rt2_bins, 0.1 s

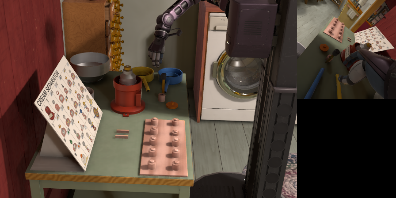R 399 -200 138, 0 0 -100, 35 94 0, 34, tips 12 16 104, 20 62 105, 5 62 105, -8 34 55, -18 32 50. Base. Camera 370 1648 892, 4 -89 -45, -100 -5 2

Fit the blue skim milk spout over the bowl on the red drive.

0 121 122 123 128 128 142 147 128 128 128 128 128 128 128 128 128 128 128 128 128 128 128 128 128 128
